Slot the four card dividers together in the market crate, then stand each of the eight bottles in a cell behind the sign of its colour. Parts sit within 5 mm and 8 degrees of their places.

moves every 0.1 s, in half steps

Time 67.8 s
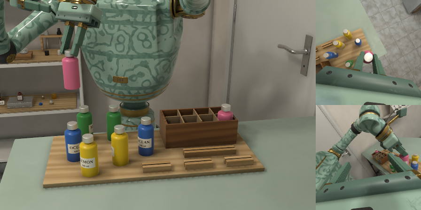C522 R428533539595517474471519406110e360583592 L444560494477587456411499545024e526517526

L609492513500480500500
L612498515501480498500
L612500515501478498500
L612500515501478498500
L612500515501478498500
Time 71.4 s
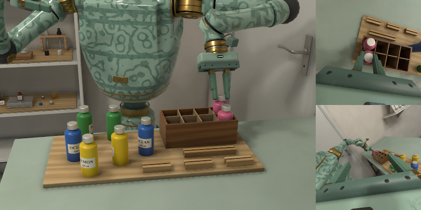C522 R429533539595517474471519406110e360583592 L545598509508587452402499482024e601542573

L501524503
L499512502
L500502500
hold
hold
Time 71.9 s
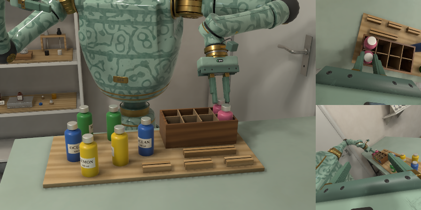C522 R429533539595517474471519406110e360583592 L545600510508587452402499482024e601543573

L500500500
hold
hold
hold
L500500500500500500511
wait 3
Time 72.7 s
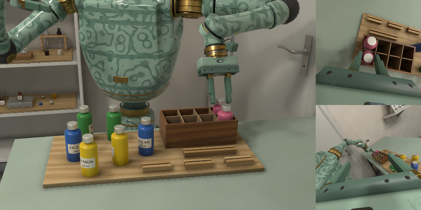C522 R429533539595517474471519406110e360583592 L545601509508587452402499482035e601543573

L499490502
L497470501
L479460500499504502500
L439466494500514500500
L404480489500520500511
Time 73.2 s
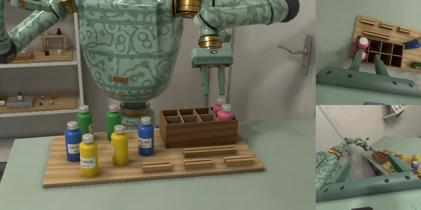C522 R429533539595517474471519406110e360583592 L536593509504587451401499489036e599541568

L384492487500524500500
L381498488500526500500e429468400
L381500488500526500500e422468405
L381500488500526500500
L381500488500526500500
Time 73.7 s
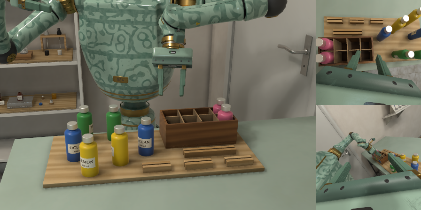C522 R429533539595517474471519406110e360583592 L506593505495587452401500511046e581532543

L381498488502526501500
L382500491502526501500
L387500491499524502500e410492451
L394500490499522502500
L412498491499520502500
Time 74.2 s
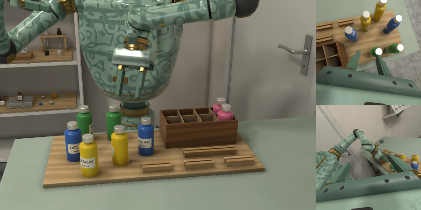C522 R429533539595517474471519406110e360583592 L476593501485588454405500532046e557530528

L439498494499514502500
L465498497499508502500
L485498499500504500500
hold
hold
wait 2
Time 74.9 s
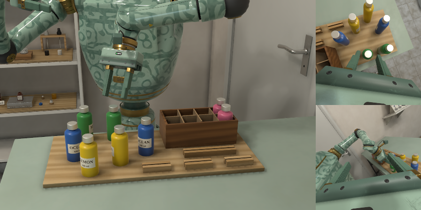C522 R429533539595517474471519406110e360583592 L470593500482588455407500537046e549531526

hold
L498512495
L494524490
L494530490
L495528493
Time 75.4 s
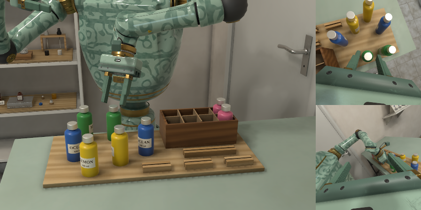C522 R429533539595517474471519406110e360583592 L469598499482588455407500537046e548533525

L497524496
L498518499
L499510502
hold
hold
L502498501501500503474
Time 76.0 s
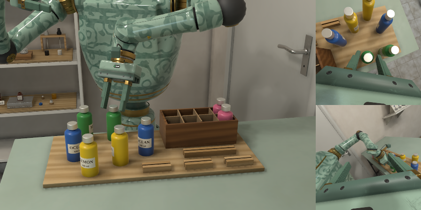C522 R429533539595517474471519406110e360583592 L468601498482588455407500537046e547536524

hold
L502500501500500500500
hold
L499496502
L500480500500500500495
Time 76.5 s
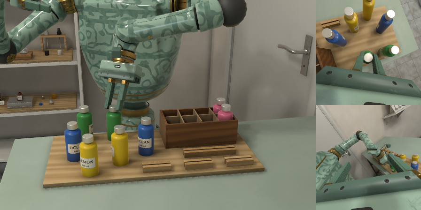C522 R429533539595517474471519406110e360583592 L469601498482588455407500537024e548536525

L503458499
L511432501500498500500
L524414502500496500500
L546410500500490500500
L565420497500486500500e553452529
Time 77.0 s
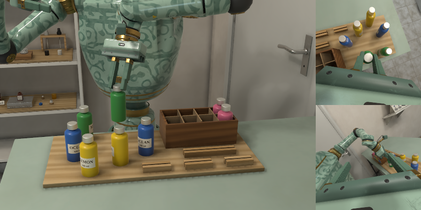C522 R429533539595517474471519406110e360583592 L473584498483587455406499534024e554527528

L584438496500482500500
L598456496501478498500
L605474495501476498500
L608484495500476500500
L610492494500474500500
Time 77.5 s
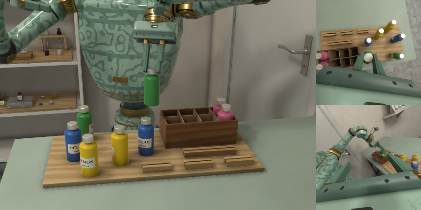C522 R429533539595517474471519406110e360583592 L498573497491588453401499516024e573523538

L611498497501474498500
L609500496501476498500
L608500495500476500500
L599500497500478500500
L585498498498480499500
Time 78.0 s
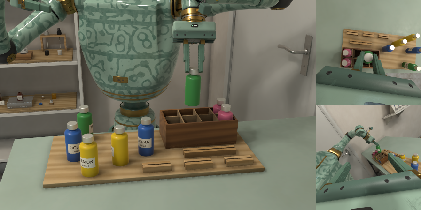C522 R429533539595517474471519406110e360583592 L526573496501588452400498495024e589529553

L562498499499486497500
L539500499501490498500
L519500499
hold
hold
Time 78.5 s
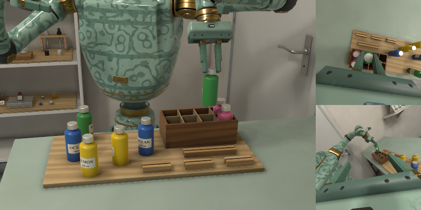C522 R429533539595517474471519406110e360583592 L535573496505588453401499487024e593532558

hold
hold
L500516500498500499500
L498534499
L498544499
L499544502
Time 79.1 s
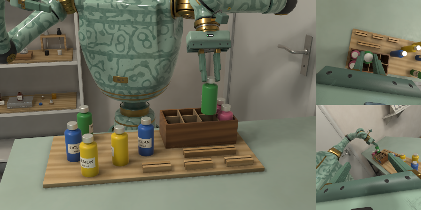C522 R429533539595517474471519406110e360583592 L535581496506588452401499487024e593533558

L499540502e501506498
L499536502e499504497
L500544500e499506497
L502556501
L502556501
